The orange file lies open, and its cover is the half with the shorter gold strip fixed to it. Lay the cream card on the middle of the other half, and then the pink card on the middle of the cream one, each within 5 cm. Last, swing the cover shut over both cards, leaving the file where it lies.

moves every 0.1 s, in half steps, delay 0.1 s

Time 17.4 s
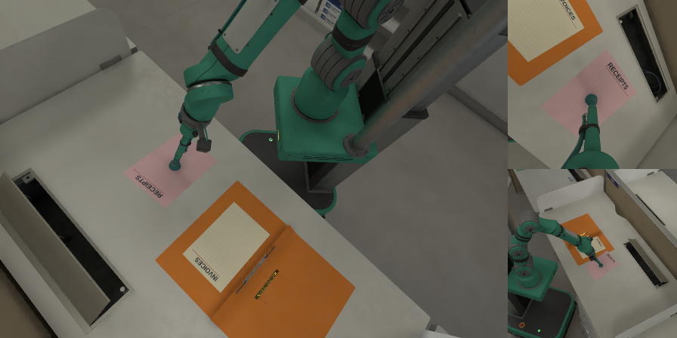C565 R473676320469593480413464467000e553538375

R570502416496500491500
R569506415499502490500
R568508417503502488500
R569510418507502488500
R569514418511504490500
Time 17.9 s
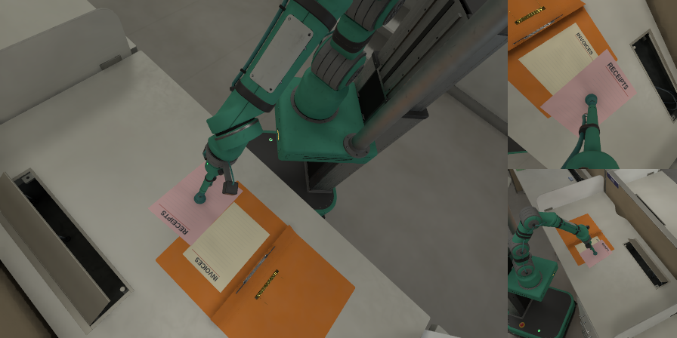C565 R493677298478596483409473468000e556540365

R567520419514504492500
R566522420516504493500
R557526431515504495500
R546530446514504496500
R529530466510502499500
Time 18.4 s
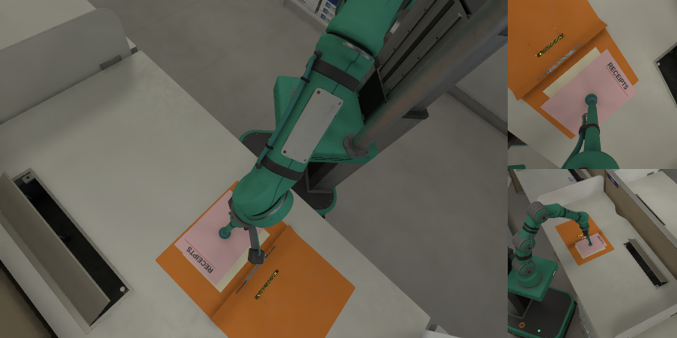C565 R509684278483598498407483469000e556547346

R514526480505502499500
R504514493
hold
hold
R499500502501500503500
